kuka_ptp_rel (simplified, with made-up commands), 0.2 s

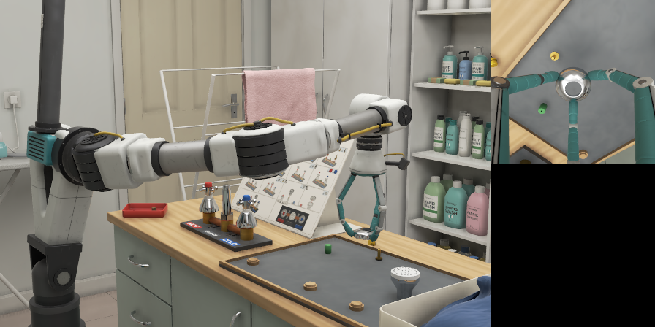R joints 113 64 -100 67 -85 98 -13, 591 -493 966, -1 1 -100, -96 -26 0, 51, tips 0 -32 199, 28 16 199, -28 16 199. Torso joints 272. Base. Camera -575 -1607 1430, 58 79 -18, 81 -59 -1

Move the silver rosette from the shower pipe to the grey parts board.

PTP_REL {A1 -2.46, A2 -1.02, A3 0.02, A4 -7.33, A5 -0.64, A6 -2.11, A7 -2.74}
GRIP(36.3)
